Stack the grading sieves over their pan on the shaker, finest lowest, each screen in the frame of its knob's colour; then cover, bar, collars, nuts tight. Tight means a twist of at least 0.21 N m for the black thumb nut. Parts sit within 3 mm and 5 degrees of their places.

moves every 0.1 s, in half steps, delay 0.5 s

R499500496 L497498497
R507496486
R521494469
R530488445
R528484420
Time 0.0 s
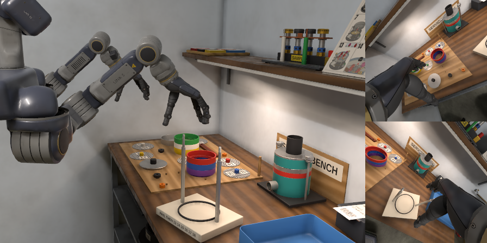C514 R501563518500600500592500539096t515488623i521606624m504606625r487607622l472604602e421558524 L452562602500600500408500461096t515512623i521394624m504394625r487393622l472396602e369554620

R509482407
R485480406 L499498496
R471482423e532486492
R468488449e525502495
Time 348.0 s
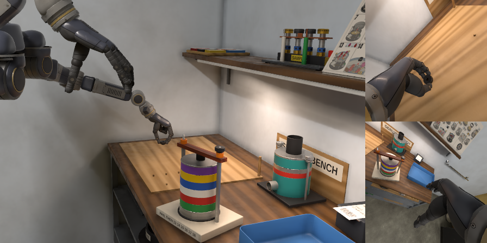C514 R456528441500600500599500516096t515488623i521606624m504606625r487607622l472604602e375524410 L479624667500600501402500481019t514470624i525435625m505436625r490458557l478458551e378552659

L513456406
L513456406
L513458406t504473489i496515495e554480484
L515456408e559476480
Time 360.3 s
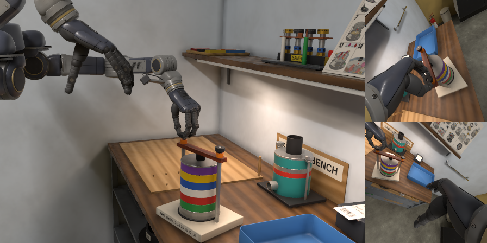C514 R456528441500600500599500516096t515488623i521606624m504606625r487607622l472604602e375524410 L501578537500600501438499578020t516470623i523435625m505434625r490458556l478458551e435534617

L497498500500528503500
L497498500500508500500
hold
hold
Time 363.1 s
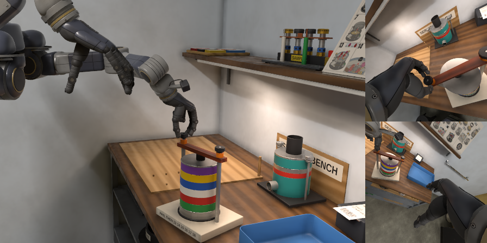C514 R456528441500600500599500516096t515488623i521606624m504606625r487607622l472604602e375524410 L501578537500600500435500424032t515477624i523430625m506430625r490461563l478460558e440525582

hold
hold
L497500503500504500500m500501500
L496500501500508500500t500491500i500508500m500510500
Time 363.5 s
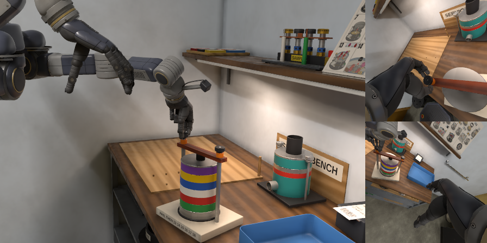C514 R456528441500600500599500516096t515488623i521606624m504606625r487607622l472604602e375524410 L501578537500600500473500404032t515477624i523430625m506430625r490461565l479460559e437527565

L496498501500512500500t500497500i500500501m500501500
L497498503500522500500t501487497i500505499m500505498r500500498l500499498
L497498503500544500500t502477492i499509497m500510495r500500497l501500497e514490561
L498498504499566498500t503473490i499513496m500514494l501500497
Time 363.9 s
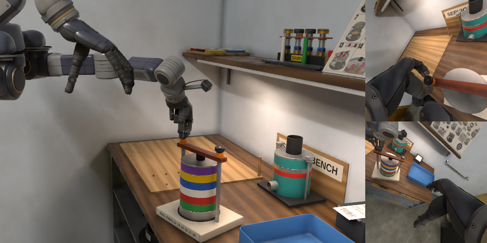C514 R456528441500600500599500516096t515488623i521606624m504606625r487607622l472604602e375524410 L501578537500600500473500404032t515477624i523430625m506430625r490460566l479461560e437527565

L498496504499580498500t503473490r500500497l501499497e510482600
L498496504500590500500t503471488i498513496m499514494r500500497l501500497
L500496503500594500500t503468487i498515495m499517493r500500497l500500498
L500496503498596501500i498516495r500500497l500500498e489498600
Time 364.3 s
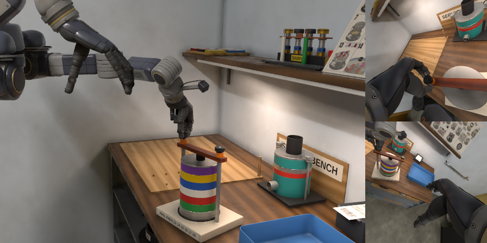C514 R456528441500600500599500516096t515488623i521606624m504606625r487607622l472604602e375524410 L501578537499600501459500409023t515471624i523433625m506434625r490460565l479461559e439526574

L500496503498598501500i498516495l500500498
L498498501499596498500m500515494r499499498l500499498e481516583
L498498501499592498500
L498496501497588500500
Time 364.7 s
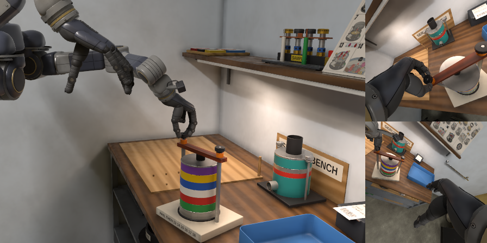C514 R456528441500600500599500516096t515488623i521606624m504606625r487607622l472604602e375524410 L501578537500600501418500443021t516470623i524434625m506435624r490460561l479460555e440524590

L497498500497586500500t501475491i498512497m499512495r500499498l500499498
L497498500499584498500t501477492i498511497m499511496e496538508
L497496500502582499500t502472490i498513496m499513495r500499499l500499499
L497498500502582499500t502469488i498515495m500515494r500498499
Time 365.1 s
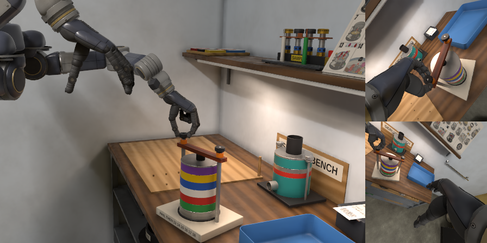C514 R456528441500600500599500516096t515488623i521606624m504606625r487607622l472604602e375524410 L501578537500600501402500521020t516470624i524435625m506436625r490459558l479460553e436527614

L497498500500586500500t502468486i498516494m500515493
L497498500499582498500
L497498500499572498500i497515495
L496498501500566500500
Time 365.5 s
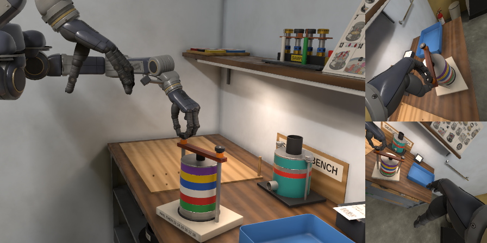C514 R456528441500600500599500516096t515488623i521606624m504606625r487607622l472604602e375524410 L501578538500600500429500570021t516471624i524434625m506436625r490459556l478459551e435533617

L496498501500550500500
L494498499502524499500
hold
hold
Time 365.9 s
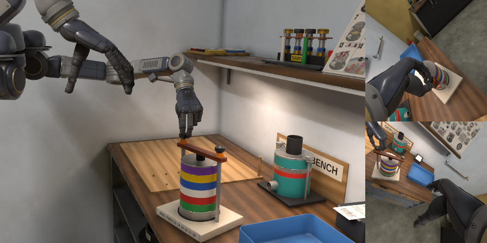C514 R456528441500600500599500516096t515488623i521606624m504606625r487607622l472604602e375524410 L502578538500600500489500599020t516471624i525435625m507436625r490457555l478458551e439538604

hold
L494496499501496502500t501483495i499508498m499508497
L496496501501486502500t499500500i500501500m500501500e497500518
L496498501502462499500t500501500i500498500m500499500
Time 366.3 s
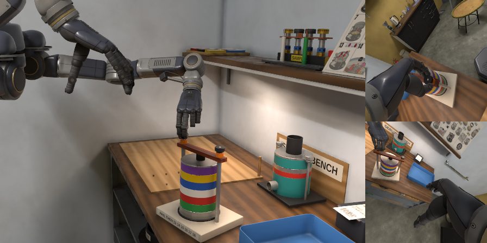C514 R456528441500600500599500516096t515488623i521606624m504606625r487607622l472604602e375524410 L502578537500600499517501598020t516471624i524435625m507436625r490457555l478458551e440535594

L496498501502438499500t500501500i500497500m501497500e486516581
L495498504500426500500t501501499i500495500m500496500
L495498504500420500500t501502499i500497500m500496500e482496566
L496500501500416500500i500499500
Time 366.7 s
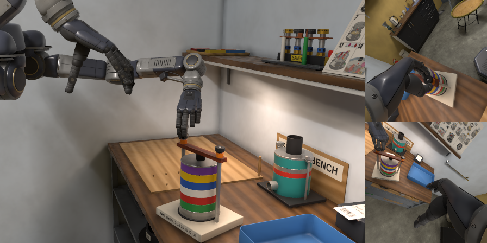C514 R456528441500600500599500516096t515488623i521606624m504606625r487607622l472604602e375524410 L502578537500600499517501599021t516471624i524435625m506436625r490457555l478458551e440535594

L496500501500418500500t500502500r500501502l500501501e490464535
Re504502499 L496498501500420500500t500501501m500499500r500502506l501502505e496464514
L497498503500418500500i500499500r500502504l500501504
L497498500499416498500r500502506l500501503
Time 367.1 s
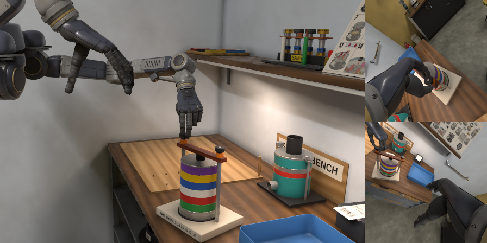C514 R456528441500600500599500516096t515488623i521606624m504606625r487607622l472604602e375524410 L501578537500600500469500595028t516475624i524431625m507432625r490457555l478458551e436537613

L497500500500414500500r500501505l501502503
L498498501498408501500e519472435
L498498501500402500500l501501502
L498496501500400500500r500500501l500500501
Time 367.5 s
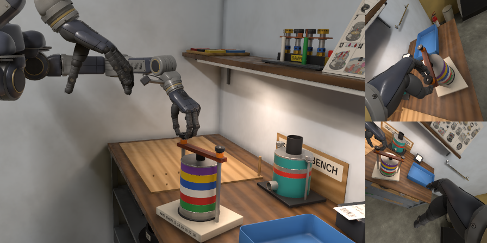C514 R456528441500600500599500516096t515488623i521606624m504606625r487607622l472604602e375525410 L501578537500600501424499565032t515477624i524431625m507430625r490458558l478460553e435532617

L498496501500400500500r500500501e513496396
L498500501500400500500l500499501
L496500501500406500500
L494500502501420502500l500499501
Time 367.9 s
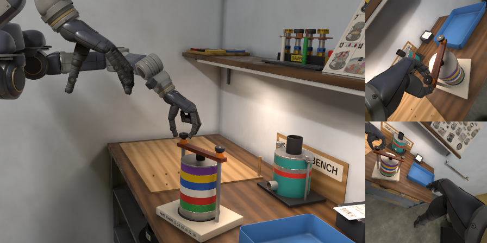C514 R456528441500600500599500516096t515488623i521606624m504606625r487607622l472604602e375525410 L501578537499600500400499505032t515477624i524430625m507430625r490460565l479462557e437525609

L497500503501434502500
L497500503500444500500
L494500502500464500500
hold
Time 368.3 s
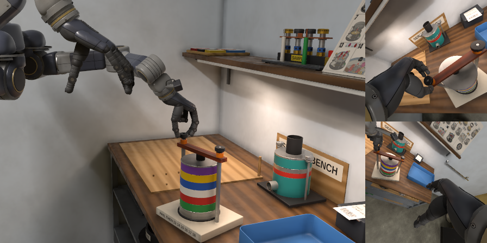C514 R456528441500600500599500516096t515488623i521606624m504606625r487607622l472604602e375525410 L502578537500600500430500428032t515477624i524430625m507430625r490460566l479461559e440525582

hold
hold
hold
L497498503500504500500t500496500i500503500m500503500
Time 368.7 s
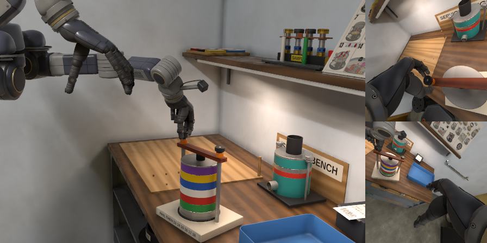C514 R456528441500600500599500516096t515488623i521606624m504606625r487607622l472604602e375524410 L501578537500600500471500404032t515477624i524430625m507430625r490460566l479461559e437527565

L497498503500508500500t500490500i500510500m500505500
L497498503500512500500t499495500m500505500
L497498503500522500500i499500500m500505500e507490533
L497500503499544498500t501487496i499505498m499505498r500500499l500500499
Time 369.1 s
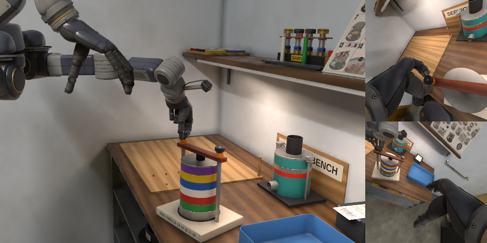C514 R456528441500600500599500516096t515488623i521606624m504606625r487607622l472604602e375524410 L501578537499600500473500404032t515477624i524430625m507430625r490460566l479461559e437527564

L496500501499566498500t502474491i498512496m499510495r500500497l500500497
L497498503500580500500t503468487i498516495m499513494l501500497e511488595
L497498503500588500500t502476491i498512496m500510496r500500497
L497498503498594501500t502475491i498513496m500510496r500500497l501499498
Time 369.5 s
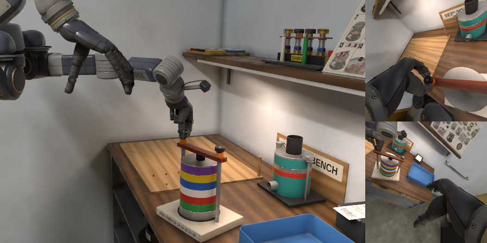C514 R456528441500600500599500516096t515488623i521606624m504606625r487607622l472604602e375525410 L501578537499600500468500405024t515473625i524435626m507433626r490460566l479461559e437527567

L498498504498596501500t502472489i498515495m500512495l501499498e489498600
L498498504500596500500t502469487i497517494m500514494r500500497l500500498
L497498503500596500500t502468486l500500498
L498498501497592500500r500499497l500500498e481524568
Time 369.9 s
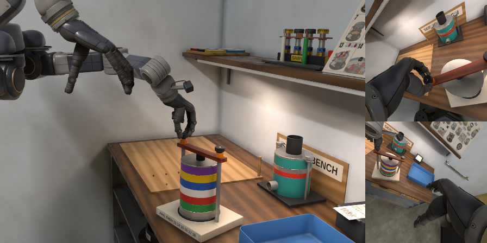C514 R456528441500600500599500516096t515488623i521606624m504606625r487607622l472604602e375525410 L501578537500600501429500429021t516471624i524435625m506435625r490460563l479461557e440524585

L500498503497586500500m500515494l500499498e484518547
L500498503500582500500
L498498501500580500500t501468486i498518494r499499499l500499499e498538507
L500498503498580501500
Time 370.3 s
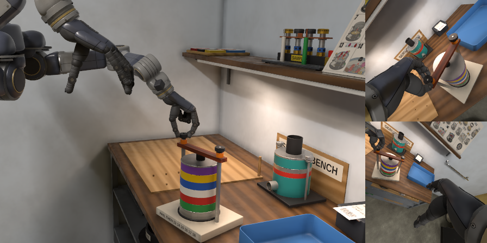C514 R456528441500600500599500516096t515488623i521606624m504606625r487607622l472604602e375525410 L501578537500600501400500494020t517470624i524435625m505435625r490460560l479460554e438524606

L498498501500582500500
L498498501499586498500r500499499l500499499
L498498501500582500500e519504435
L498498501500572500500
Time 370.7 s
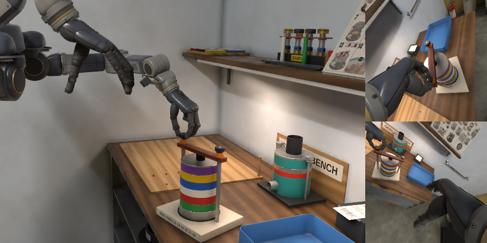C514 R456528441500600500599500516096t515488623i521606624m504606625r487607622l472604602e375525410 L501578537500600501418500557020t517470624i524435625m505435625r491459557l479459552e435530617

L498498501500566500500
L497498500500552500500
L497498500502526499500
Lt500468486m500514494r500499500
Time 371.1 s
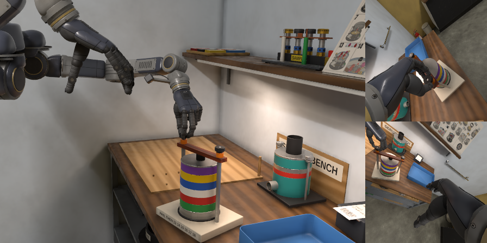C514 R456528441500600500599500516096t515488623i521606624m504606625r487607622l472604602e375525410 L501578538500600500474500597019t517470624i525435625m505435625r490458556l478458551e437537608

L496498501
hold
L497498500501500502500
hold
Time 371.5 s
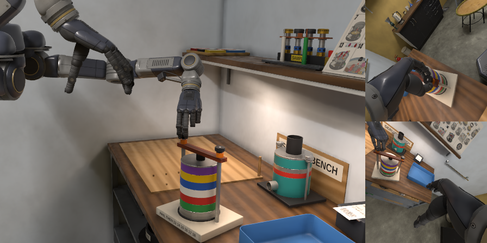C514 R456528441500600500599500516096t515488623i521606624m504606625r487607622l472604602e375525410 L501578537500600499517501599019t517470624i525435625m505436625r490458556l478458551e440535595

hold
hold
L496498501500496500500t499482494i498510497m500508497
L496498501500486500500t500498500i500501500m500501500
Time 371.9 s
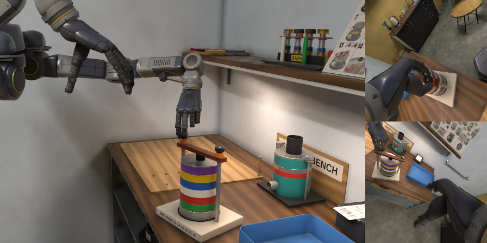C514 R456528441500600500599500516096t515488623i521606624m504606625r487607622l472604602e375525410 L501578538501600500518500598019t516470624i525435625m505435625r490457556l478458551e440535595

L497498500502462499500t500501500i500499500m500499500
L498498501502438499500t501501500i500497500m500497500e487514578
L497498503500426500500t501502499i500496500m500496500
L494498502500420500500t501504499i500495500m500496500r500501502l500501501e481492568
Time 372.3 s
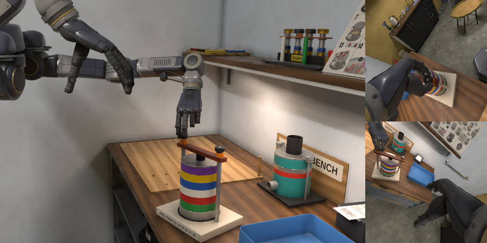C514 R456528441500600500599500516096t515488623i521606624m504606625r487607622l472604602e375525410 L501578537500600500517500598019t516470624i525435625m505435625r490457556l478458551e440535595

L493498501499418498500t500504500i499498500r500503503l500502504
L494498499499418498500t499502500m501499500r500502506l501503504e491466530
L496498498498420501500i499500500m501499500r500501505l501501505
L497498500498420501500r500501504
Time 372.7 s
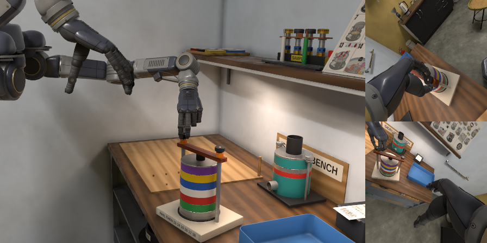C514 R456528441500600500599500516096t515488623i521606624m504606625r487607622l472604602e375525410 L502578537500600501483499599025t515474625i525433625m505433625r490457556l478458551e437537609

L497500500498418501500r500500502l500500503
L498498501500416500500r500500502
L498498501500410500500r500500502l500500502
L498498501500404500500r500500502e517478424
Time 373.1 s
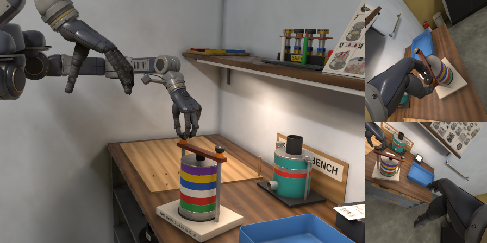C514 R456528441500600500599500516096t515488623i521606624m504606625r487607622l472604602e375525410 L501578537501600501429500571032t516477624i524430625m506430625r490460561l478461555e435530617

L497498500500400500500
L497498500500400500500l501501501
L496500501500400500500e507504388
L495500504501404502500
